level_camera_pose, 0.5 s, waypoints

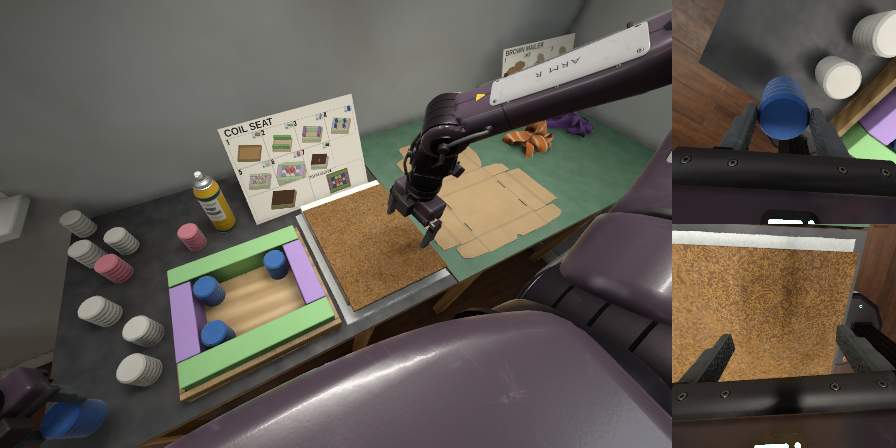R 175 517 374, 0 100 -1, 54 0 -84, 110. L -457 533 -1, 0 100 0, 56 0 83, 56. Base. Head -25 54. Camera 691, 0 81 59, 100 0 0
R544629344500600499554500416110 L386633250500600500556500583056 B500500500 E500500

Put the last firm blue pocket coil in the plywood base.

R544629343 L389631252500600500555500583050
